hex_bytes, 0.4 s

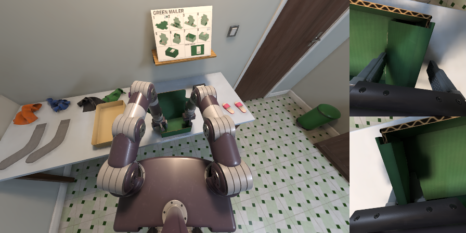R 108 850 488, 0 100 0, -97 0 -23, 13. L -115 842 435, 1 100 1, -98 1 -22, 88. Base. Head 0 57. Camera 1650, 0 84 54, 100 0 0

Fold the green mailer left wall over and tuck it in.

800800800800800800EC28007FC8097FC8017FE6FA800800800800800
